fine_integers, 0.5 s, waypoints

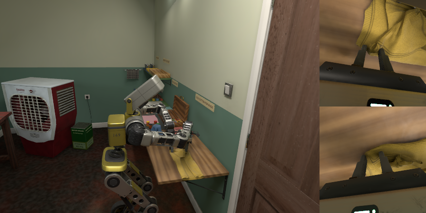R 461 68 767, -8 -5 -100, 1 -100 5, 32. L 345 70 771, 8 -5 -100, 2 -100 5, 31. Base. Camera -30 -1246 1570, 19 93 -31, 98 -19 3
46051,6830,76693,30882,159,-1269,3225,34524,7043,77113,30856,291,1302,3140,0,0,0

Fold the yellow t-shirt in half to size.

45960,6717,75425,30880,165,-1256,3225,34599,6973,76704,30855,285,1305,3120,-8,2,-1
